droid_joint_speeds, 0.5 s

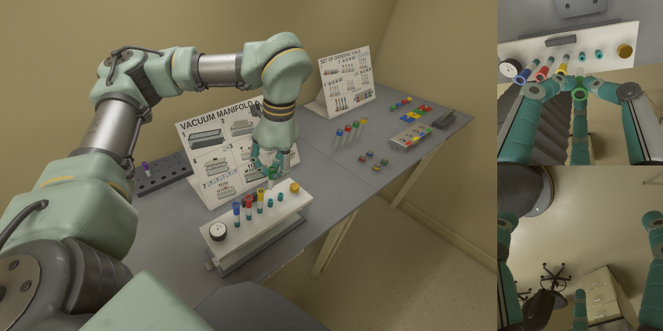R joints 163 66 -129 102 -122 151 -128, 333 -432 440, 0 0 -100, 14 -99 0, 142, tips 0 -84 145, 73 42 146, -72 42 146. L joints 101 48 -86 116 -119 120 30, 430 217 252, 0 0 -100, 100 3 0, 9, tips 0 12 146, 11 -6 146, -12 -6 146. Torso joints 420. Base. Head 35 42. Camera 93 46 612, 60 43 -68, 58 -82 0

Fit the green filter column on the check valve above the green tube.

[0.00, 0.00, 0.00, 0.00, 0.00, 0.00, 0.00, 0.00, 0.000, 0.000, 0.000, 0.000, 0.000, 0.000, 0.000, 0.000, 0.000, -0.08, 0.00, -0.02, 0.02, -0.05, -0.07, 0.05, 1.00, 0.000, 0.000, 0.000, 0.000, 0.000, 0.000, 0.000, 0.000, 0.000, 0.000, 0.000, 0.000, 0.000, 0.00, 0.00]
